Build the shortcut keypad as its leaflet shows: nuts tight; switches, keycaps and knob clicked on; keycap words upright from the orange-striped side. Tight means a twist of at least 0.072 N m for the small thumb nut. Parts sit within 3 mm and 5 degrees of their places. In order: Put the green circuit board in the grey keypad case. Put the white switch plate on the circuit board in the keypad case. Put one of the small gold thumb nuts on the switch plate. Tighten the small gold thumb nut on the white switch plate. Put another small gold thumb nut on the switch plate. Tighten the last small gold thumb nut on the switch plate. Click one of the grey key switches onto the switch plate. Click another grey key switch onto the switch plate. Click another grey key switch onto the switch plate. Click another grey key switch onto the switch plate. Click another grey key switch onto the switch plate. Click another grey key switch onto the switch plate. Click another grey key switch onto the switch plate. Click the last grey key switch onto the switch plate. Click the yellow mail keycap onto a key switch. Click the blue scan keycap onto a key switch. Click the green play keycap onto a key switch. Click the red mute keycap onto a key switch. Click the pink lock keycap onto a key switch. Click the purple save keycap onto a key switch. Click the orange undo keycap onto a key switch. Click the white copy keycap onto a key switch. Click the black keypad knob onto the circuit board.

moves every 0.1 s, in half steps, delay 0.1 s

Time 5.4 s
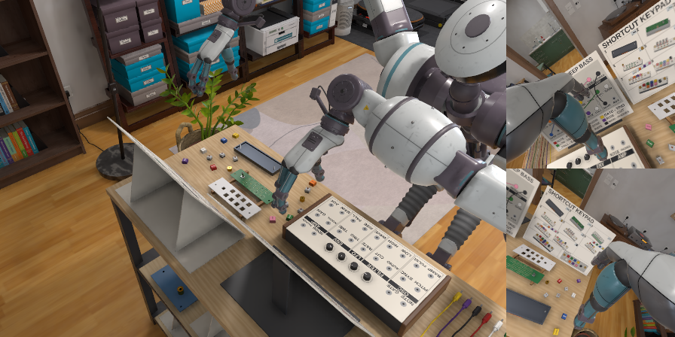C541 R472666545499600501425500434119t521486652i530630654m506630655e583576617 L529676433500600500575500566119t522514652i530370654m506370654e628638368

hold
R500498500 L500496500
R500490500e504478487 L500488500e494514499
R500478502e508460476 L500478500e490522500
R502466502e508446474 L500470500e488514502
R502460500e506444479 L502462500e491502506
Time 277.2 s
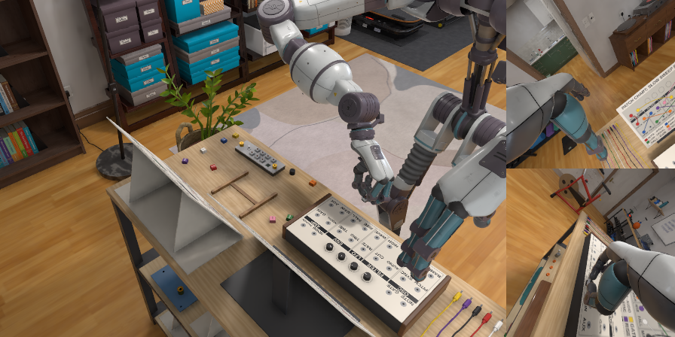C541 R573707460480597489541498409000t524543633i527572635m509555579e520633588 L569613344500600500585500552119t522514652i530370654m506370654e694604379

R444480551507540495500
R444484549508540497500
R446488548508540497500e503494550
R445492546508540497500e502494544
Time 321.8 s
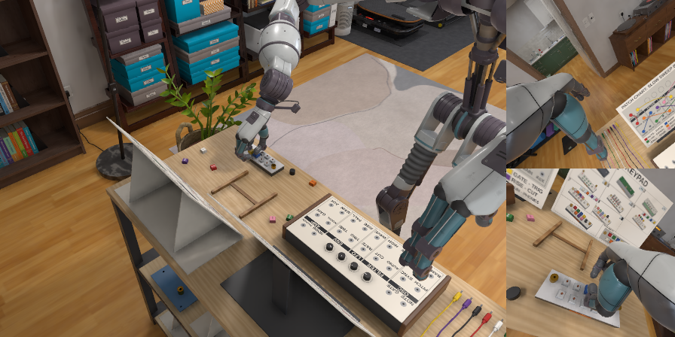C541 R499726527500600501420501440005t523541630i527578636m509554592e538634650 L569613344500600500585500552119t522514652i530370654m506370654e694604379

R498518498t502495506i500501500
R499504494
R505488483t502494507
R521472447
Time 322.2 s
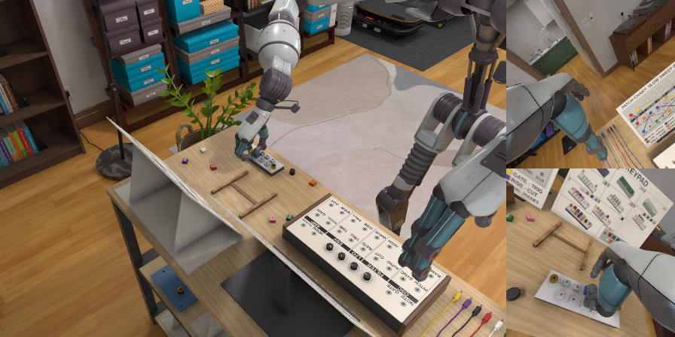C541 R499726527501600501420501440007t523540632i526579636m509554592e537634649 L569613344500600500585500552119t522514652i530370654m506370654e693604379

R539460414498498502500e471512442
R551464389500496502500t500501499e465520417
R554480381500494500500t499503497e464528403
R555494376500492500500t499503496e469534394
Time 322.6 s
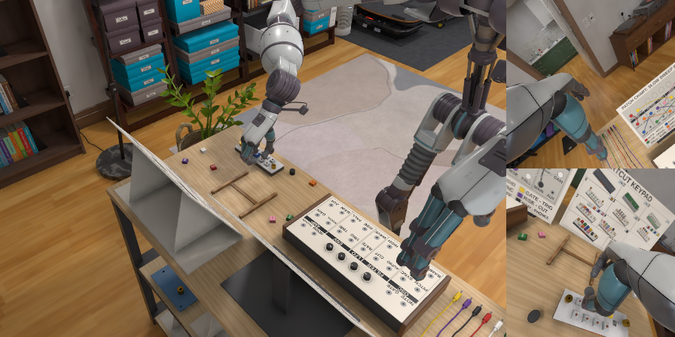C541 R506719509500600500421500439011t525535636i526579636m509554592e531638634 L569613344500600500585500552119t522514652i530370654m506370654e694604379

R554504381500492500500e474536389
R552510381500492500500e480536388
R550518383500492500500e488538386
R546528396500494502500e496538397
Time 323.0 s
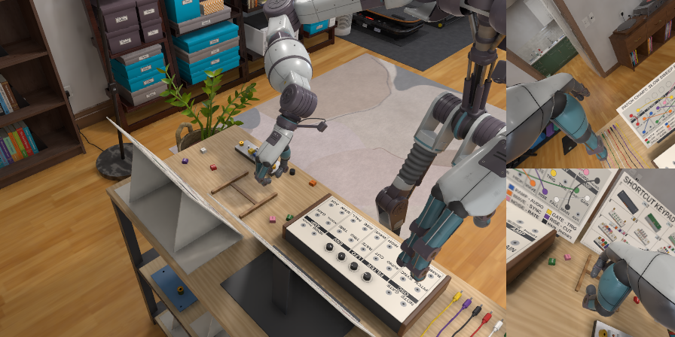C541 R515720487501600501424501435009t524538633i526579636m509554592e527643617 L569613344500600500585500552119t522514652i530370654m506370654e693604379

R537530414500496502500e501534414
R528528442e504528440
R518522464e504520465
R507510484498500500500
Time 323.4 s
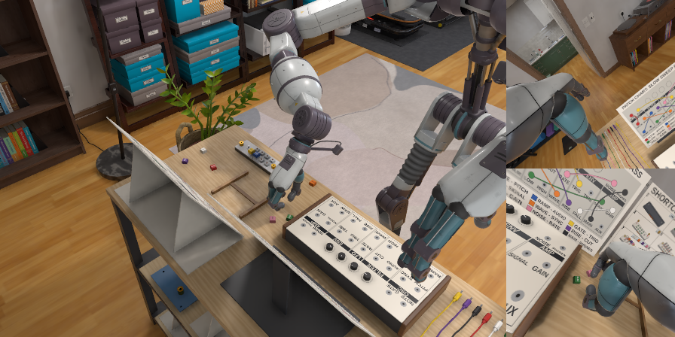C541 R524726468500600502426501433009t524538633i526579636m509554592e527651597 L569613343500600500585500552119t522514652i530370654m506370654e693604379

hold
hold
hold
hold
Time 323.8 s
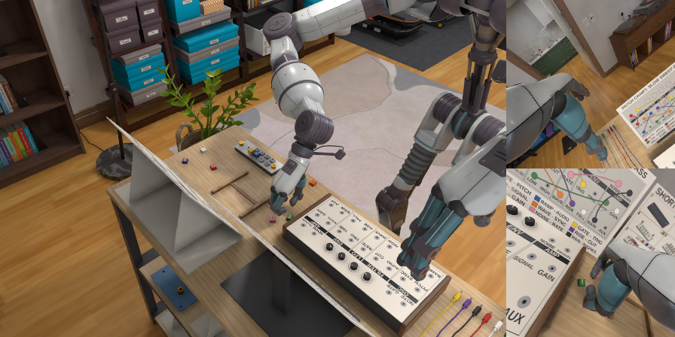C541 R524727467500600501426501433009t524538633i526579636m509554592e527651597 L569613344500600500585500552119t522514652i530370654m506370654e693604379

R503512491
R505522485
R505530483
R502528487
